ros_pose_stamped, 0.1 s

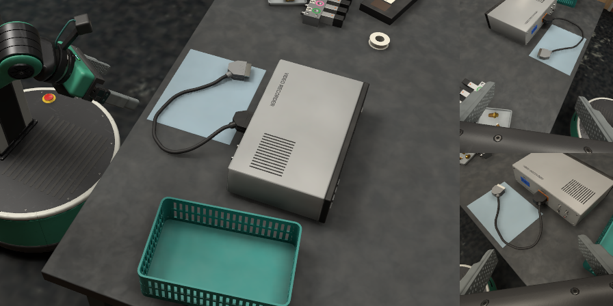R 601 -297 274, 43 58 -69, 84 -53 9, 110. L 569 408 304, 36 -67 -65, -90 -44 -4, 110. Camera 1109 -971 1096, -24 59 -78, 91 42 4
right_pose: {position: {x: 0.6014, y: -0.2972, z: 0.2735}, orientation: {x: -0.795, y: -0.460, z: -0.364, w: 0.156}}
right_gripper: {position: 0.1100}
left_pose: {position: {x: 0.5695, y: 0.4079, z: 0.3039}, orientation: {x: 0.764, y: -0.489, z: 0.365, w: 0.207}}
left_gripper: {position: 0.1100}

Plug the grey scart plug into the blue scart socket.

right_pose: {position: {x: 0.6053, y: -0.2655, z: 0.2621}, orientation: {x: -0.761, y: -0.531, z: -0.359, w: 0.098}}
left_pose: {position: {x: 0.5696, y: 0.4082, z: 0.3038}, orientation: {x: 0.764, y: -0.489, z: 0.366, w: 0.207}}
